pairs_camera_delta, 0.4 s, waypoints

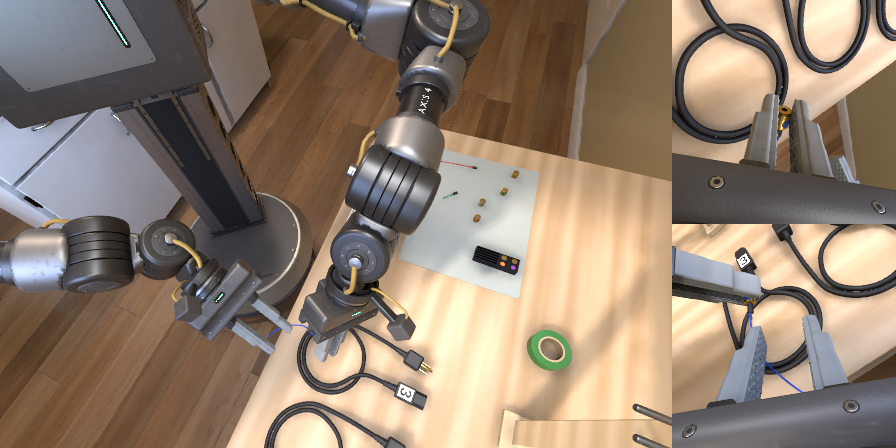R -93 173 531, 73 65 20, -64 76 -11, 30. L -14 193 526, -24 81 53, -77 17 -62, 11. Camera 636, -8 -50 -86

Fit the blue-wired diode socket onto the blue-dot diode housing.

R: position x=-55 y=-30 z=-2 rotation rx=+0.1 ry=+0.0 rz=-0.1 | L: position x=+97 y=-31 z=+37 rotation rx=+18.2 ry=+15.1 rz=+0.1 grip=-11
